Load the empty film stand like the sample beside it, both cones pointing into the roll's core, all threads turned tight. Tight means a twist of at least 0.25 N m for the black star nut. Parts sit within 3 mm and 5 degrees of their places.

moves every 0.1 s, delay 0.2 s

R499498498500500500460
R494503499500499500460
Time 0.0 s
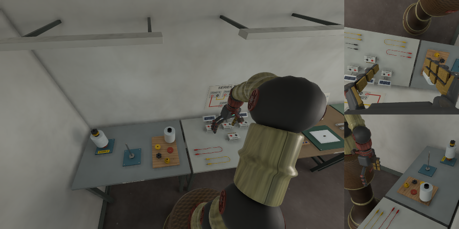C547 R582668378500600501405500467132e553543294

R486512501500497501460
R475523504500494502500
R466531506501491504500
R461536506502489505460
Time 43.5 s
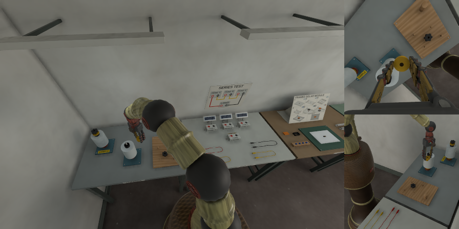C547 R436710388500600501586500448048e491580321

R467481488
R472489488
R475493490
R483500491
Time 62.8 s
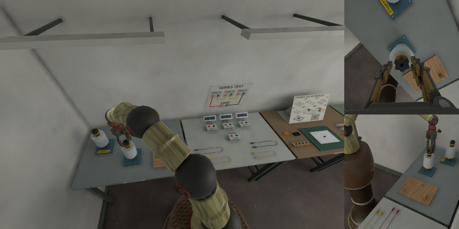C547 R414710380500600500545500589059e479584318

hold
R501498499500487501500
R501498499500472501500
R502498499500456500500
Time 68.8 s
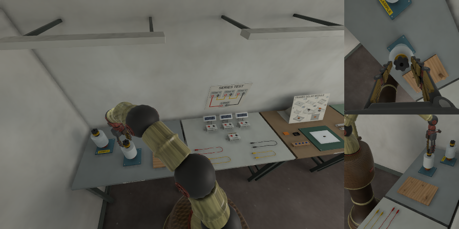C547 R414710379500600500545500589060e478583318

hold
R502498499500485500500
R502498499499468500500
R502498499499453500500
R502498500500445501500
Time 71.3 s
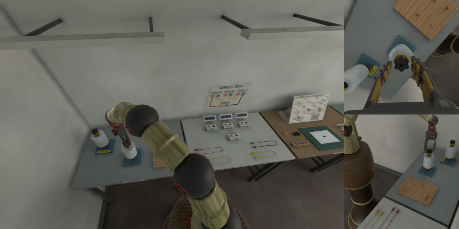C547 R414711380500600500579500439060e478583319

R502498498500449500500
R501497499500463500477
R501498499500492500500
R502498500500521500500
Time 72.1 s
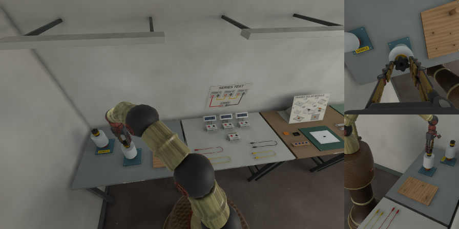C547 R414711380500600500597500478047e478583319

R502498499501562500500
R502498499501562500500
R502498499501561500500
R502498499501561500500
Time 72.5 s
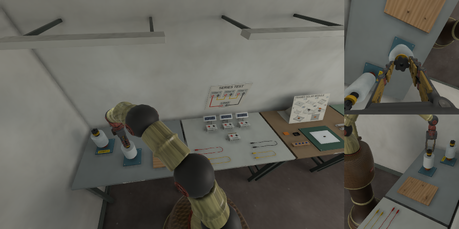C547 R414711379500600500543500410046e478583318

R502498499501562500500
R502498499501562500500
R502498499501561499500
R502498499501561499500
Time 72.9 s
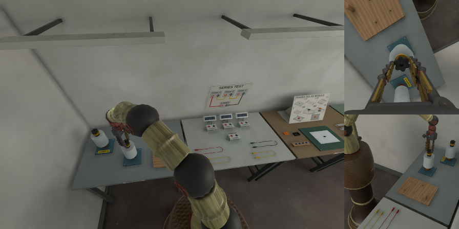C547 R414711379500600499457499410046e478583319

R502498499501561499500
R502498499501561498500
R502498499501562498500
R501498499500562499500
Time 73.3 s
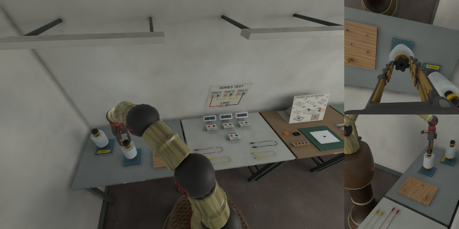C547 R414711380499600500401499487046e479582319

R501498499500561499500
R501498499500561499500
R501498499499562499500
R501498499499562500500
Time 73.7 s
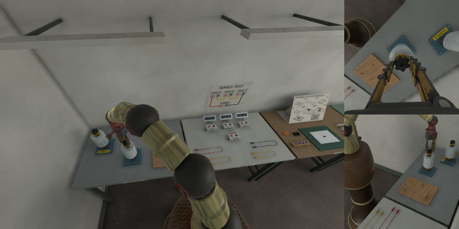C547 R414711380499600501421499561046e478582318

R501498499500562500500
R501498499500560500513
R501498499500551500500
R501498499500540500500
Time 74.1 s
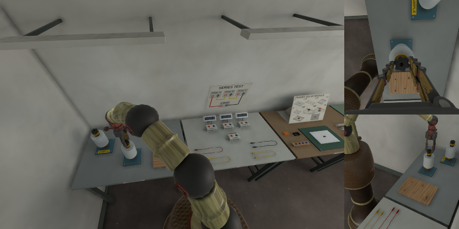C547 R414711380500600501498499600046e478583318

R501498499500523500500
Re501512500
Re501512500
R502497499500500501500
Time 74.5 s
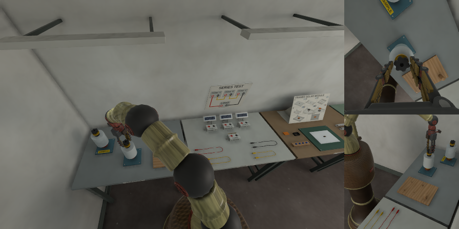C547 R414711379500600500545500589058e478583319

R502498499
hold
hold
hold
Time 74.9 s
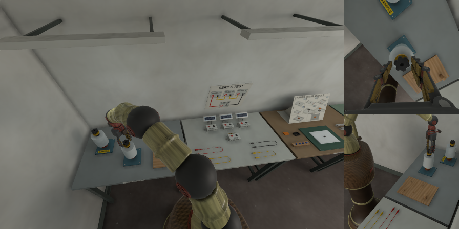C547 R414711380500600500545500589059e479584318

R502498499500483500500
R502498499500464500500
R502497499500450500500
R501498499500443500500
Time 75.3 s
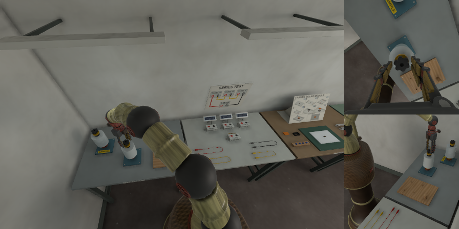C547 R414711379500600500530500596059e479584318

R501498500500440500500
R502498500499439500500
R502498499499439500500
R502498499500439501500
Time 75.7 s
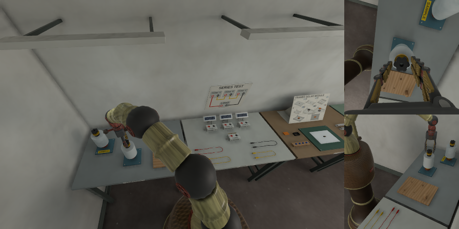C547 R414711380500600500450500587059e479584318

R502498499500438501500
R502498499500438500500
R501498499500439500500
R501498499499439500500
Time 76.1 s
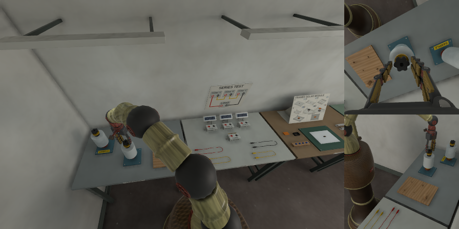C547 R414711380500600500401500515059e479584318

R501498500499439500500
R502498500500439500500
R502498499500439500500
R502498499500438500500
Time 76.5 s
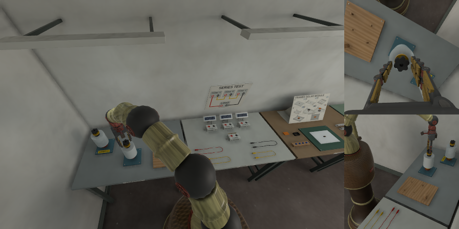C547 R414711380500600500434500425059e479584318

R501498499500438501500
R501498499500439501500
R502498499500439500500
R502498499500439500500
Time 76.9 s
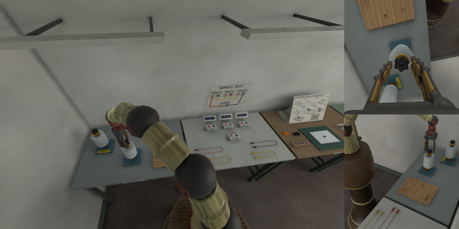C547 R414711380500600500506500400059e479584318

R501498499499439500500
R501498500500439500500
R501498500500438500500
R502498499500440501494
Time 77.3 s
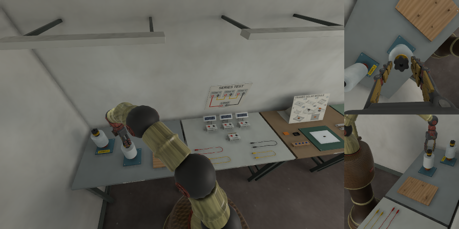C547 R414711380500600500581500442059e478584318

R502497499499446501500
R502497499500459500477
R501498499500491500500
R501499499500525500500
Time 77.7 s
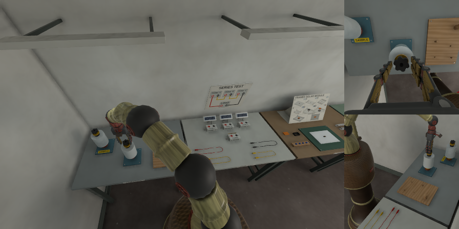C547 R414711380500600500598500520059e479583318

R502498499500548500500
R502498499501557500500
R502498499501561500500
R502498499500562500500
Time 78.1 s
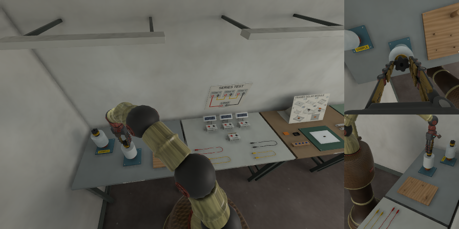C547 R414711380500600500598500481047e479584318

R502498499500562500500
R502498499500561500500
R502498499501561500500
R502498499501561500500
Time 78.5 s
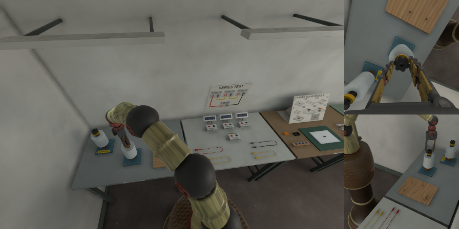C547 R414711380500600500537500407046e479583318

R502498499501562500500
R502498499501562499500
R502498499501561499500
R502498499501561499500
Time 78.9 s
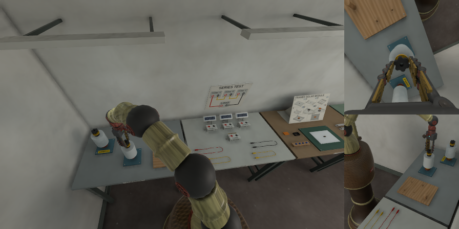C547 R414711380499600499460499408046e479583318

R502498499501562499500
R502498499501562499500
R501498499501561499500
R501498499500561499500
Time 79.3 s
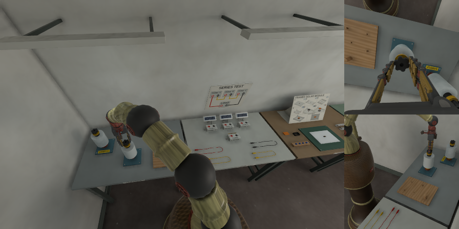C547 R414711380499600500401499484046e479583319

R501498499500561499500
R502498500500562499500
R502498500499562499500
R502498500499562499500
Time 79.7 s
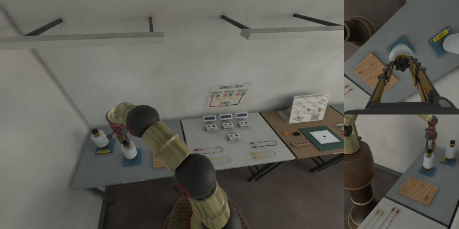C547 R414711380499600501418499558046e479583318

R502498499499561499500
R502498499500560500513
R502498499500554500500
R502498499500545500500
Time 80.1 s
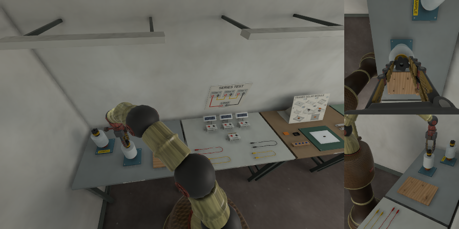C547 R414711380500600501494499600046e479583319

R502498499500526500500
R502498499500510500500
hold
R501498499
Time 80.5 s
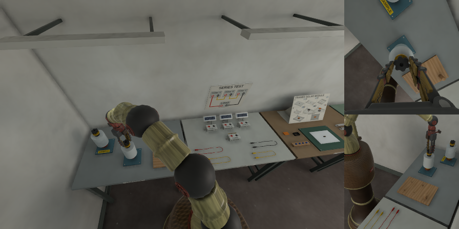C547 R415711380500600500545500589051e479583318

hold
hold
hold
hold
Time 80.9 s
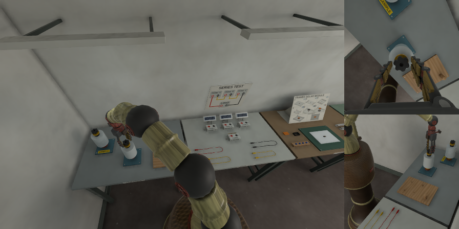C547 R414711380500600500546500589060e478583318

R502498499500484500500
R502498499500467500500
R501498499499453500500
R501498499499444500500
R501498500499440501500
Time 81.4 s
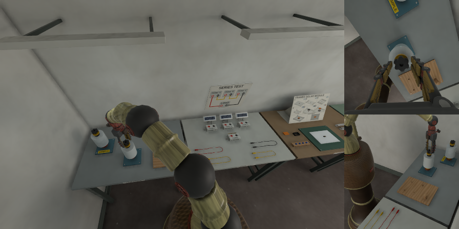C547 R414711380500600500524500597060e478583318

R502498500500439501500
R502497499500438501500
R502498498500438500500
R501498499500439500500
